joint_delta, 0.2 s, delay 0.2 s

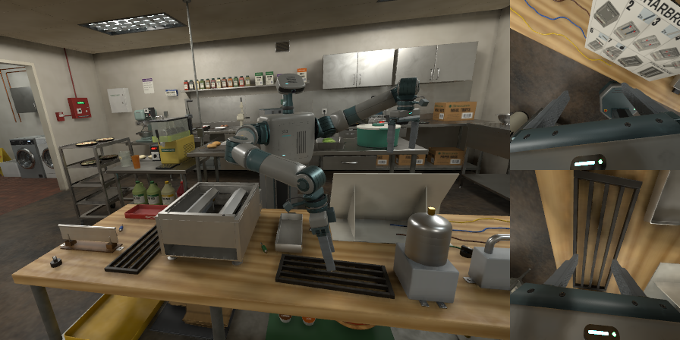R joints 91 27 -102 56 -76 69 -30, 814 -219 68, 13 20 -97, -84 55 0, 81. L joints 129 51 -113 106 -65 92 -124, 547 319 310, 0 0 -100, 10 -99 0, 128. Torso joints 654. Base. Camera 1389 -623 553, -92 28 -27, 31 95 -6

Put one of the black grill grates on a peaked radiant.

R460494498486487464490500 B500500500
